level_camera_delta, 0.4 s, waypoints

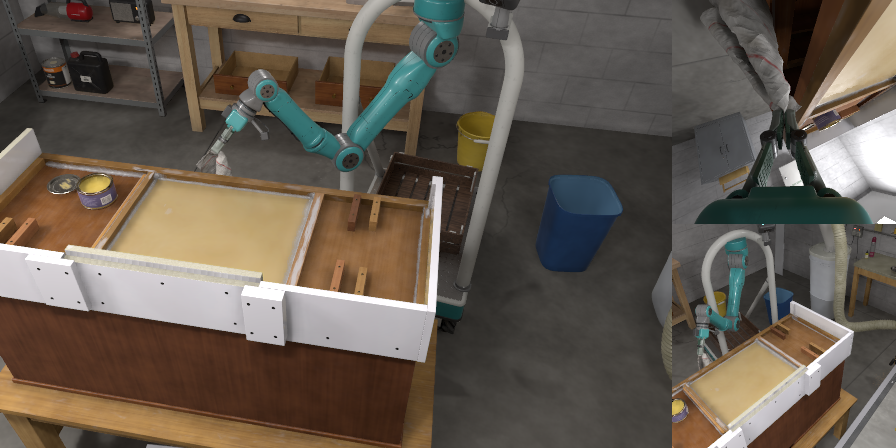R -333 977 1438, -61 74 -29, -4 -39 -92, 2. Camera 2016, 2 66 75, 100 -2 0

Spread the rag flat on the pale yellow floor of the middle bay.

R507477501500500500498
